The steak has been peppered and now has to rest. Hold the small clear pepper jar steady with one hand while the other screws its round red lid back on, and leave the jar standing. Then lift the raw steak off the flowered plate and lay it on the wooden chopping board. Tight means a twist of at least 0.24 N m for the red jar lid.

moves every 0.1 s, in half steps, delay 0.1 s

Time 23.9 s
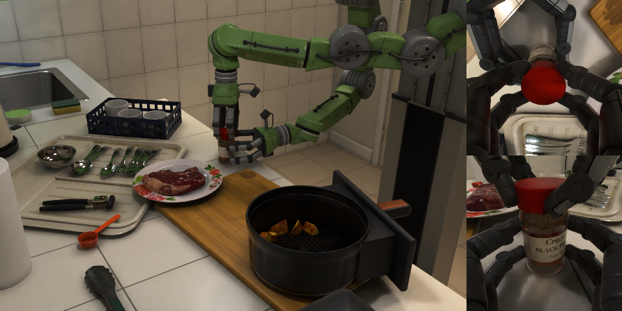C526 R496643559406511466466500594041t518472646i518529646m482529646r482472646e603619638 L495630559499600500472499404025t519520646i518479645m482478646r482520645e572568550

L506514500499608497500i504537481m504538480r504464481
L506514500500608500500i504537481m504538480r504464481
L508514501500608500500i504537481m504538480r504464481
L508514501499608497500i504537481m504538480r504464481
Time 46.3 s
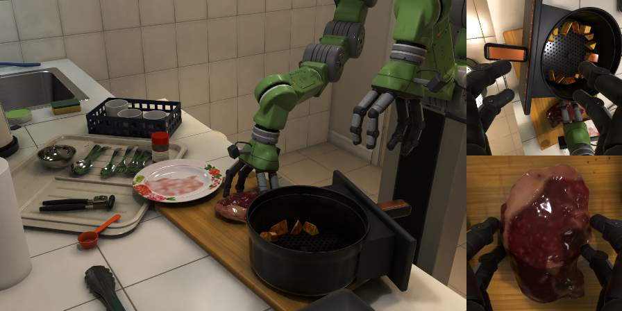C526 R508643487476596483440499580100t518442647i518558647m482554648r482444647e560583566 L569591455477594474414468461070t519543646i518457646m482457646r482543647e622583515

Rt500501500i500499500m500501500r500498500
Rm500494501r500505501
Rm500493502
Rt500501500
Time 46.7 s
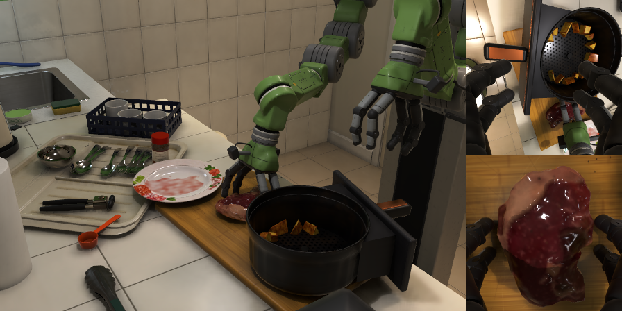C526 R508643487476596483440499580106t518439646i518561646m482564646r482436645e560583566 L569591455477594474414468461070t519543646i518457646m482457646r482543647e622583515

Rr500502501
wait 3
Rr500501500
hold
R501496504
R501486504r500501500
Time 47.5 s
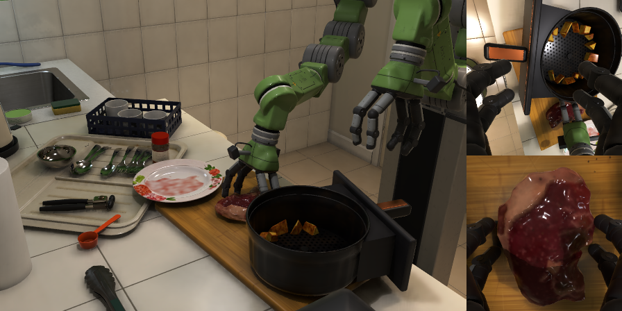C526 R508643487476596483440500580104t518440646i518561646m482560647r482439647e560583566 L569591455477594474414468461070t519543646i518457646m482457646r482543647e622583515

R501470503
R504450506500498500500
R508436513500494500500
R515424526497484503500
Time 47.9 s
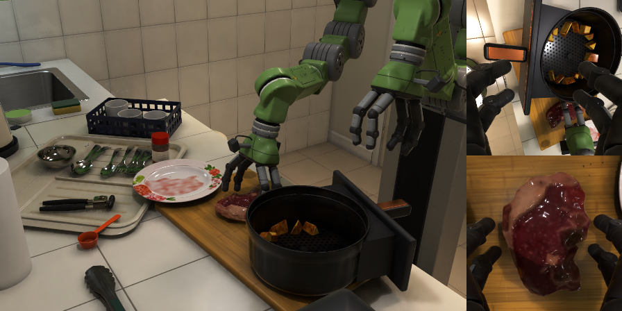C526 R508637487476596483439499580104t518440646i518561646m482560647r482440646e560581566 L569591454477594474414468461070t519543646i518457646m482457646r482543647e622583515

R523418539495476503500
R529414552494470504500
R532416557496466505500
R527430551496468505500
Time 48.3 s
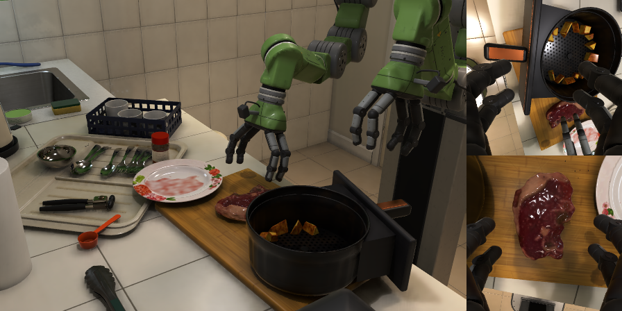C526 R512620494477594475427500569104t518440646i518561646m482560647r482440646e564582575 L569591455477594474414468461070t519543646i518457646m482457646r482543647e622583515

R521448538497476503500
R512472521499488502500
hold
hold
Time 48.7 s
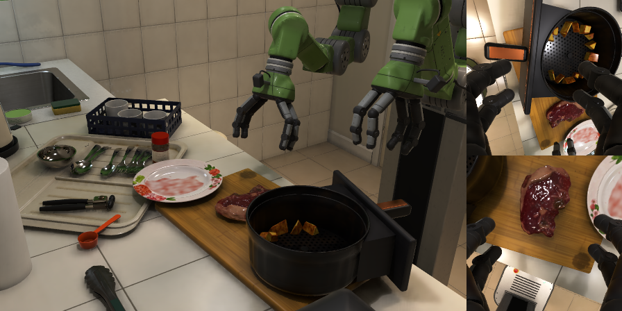C526 R517609502478592468416499555104t518440646i518561646m482560647r482440646e567583582 L569591455477594474414468461070t519543646i518457646m482457646r482543647e622583515

hold
hold
hold
hold
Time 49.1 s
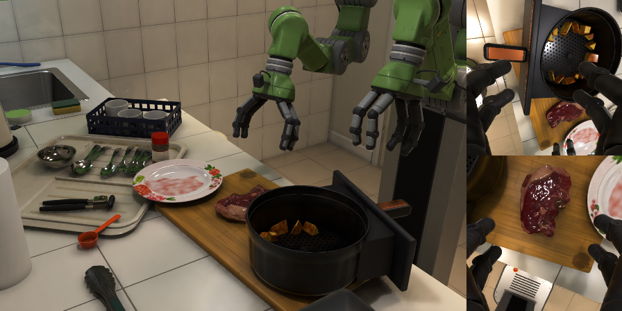C526 R517609502479593469416499555104t518440646i518561646m482560647r482440646e567582582 L569591454477594474414468461070t519543646i518457646m482457646r482543647e622583515

hold
hold
hold
hold
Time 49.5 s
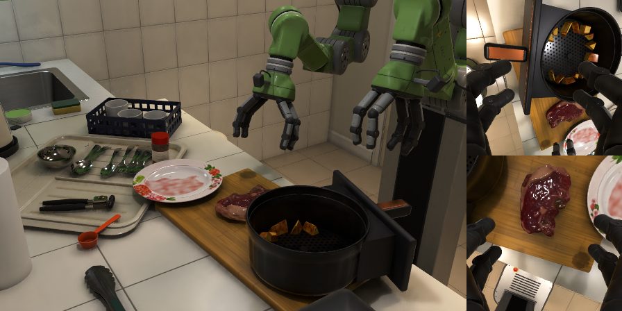C526 R517609502479593469416499555104t518440646i518561646m482560647r482440646e567582582 L569591455477594474414468461070t519543646i518457646m482457646r482543647e622583515

hold
hold
hold
hold
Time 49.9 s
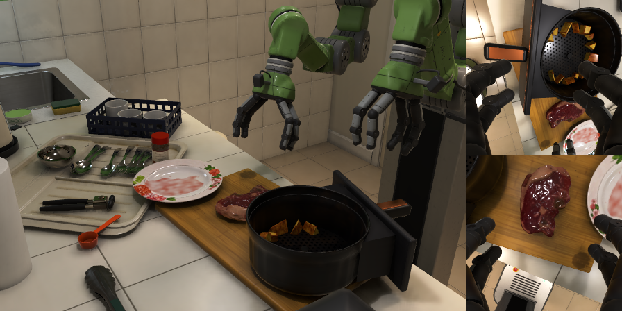C526 R517609502479593469416499555104t518440646i518561646m482560647r482440646e567582582 L569591455477594474414468461070t519543646i518457646m482457646r482543647e622583515

done
